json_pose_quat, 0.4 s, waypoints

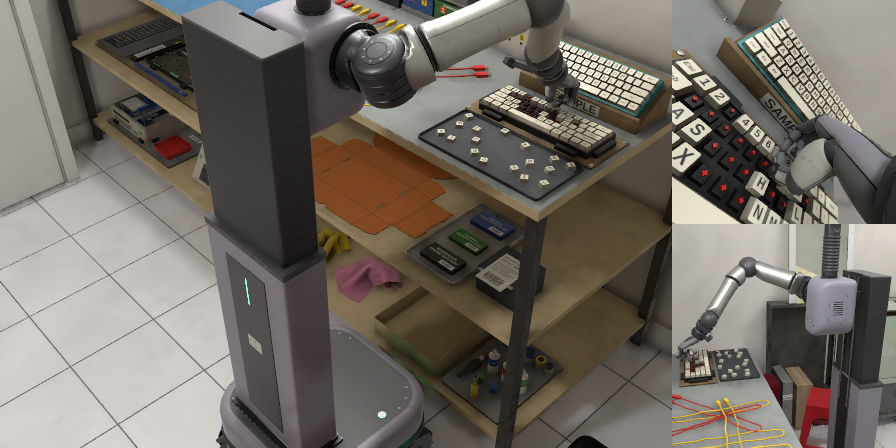R 596 -166 28, 0 0 -100, 100 -6 0, 0, tips 15 31 89, 16 47 91, 5 36 63, -8 34 55. Base. Camera -784 -1043 976, 50 60 -62, 75 -66 -4
{"arm": {"position": [0.596, -0.166, 0.028], "rotation": [0.000, -0.730, -0.684, 0.000], "gripper": 0.000, "thumb": [0.015, 0.031, 0.089], "index": [0.016, 0.047, 0.091], "middle": [0.005, 0.036, 0.063], "ring": [-0.008, 0.034, 0.055]}, "base": [0.000, 0.000, 0.000]}

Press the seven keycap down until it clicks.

{"arm": {"position": [0.593, -0.166, 0.010], "rotation": [0.001, -0.730, -0.684, 0.002], "thumb": [0.015, 0.031, 0.091], "middle": [0.005, 0.036, 0.061], "ring": [-0.008, 0.034, 0.053]}}
